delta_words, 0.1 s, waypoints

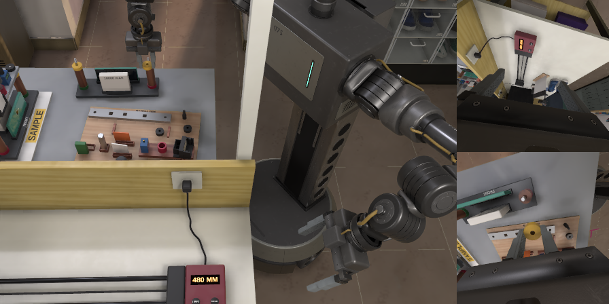R -236 1041 1113, 0 100 -1, 100 0 3, 31. L 198 842 346, -57 82 -3, 5 0 -100, 110. Base. Camera 1226, 3 81 59, 100 -4 0

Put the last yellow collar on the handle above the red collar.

R left 5 down 6 away 60 tipaway 1 ccw 1 close 10 L near 1 tipaway 0 B500500500
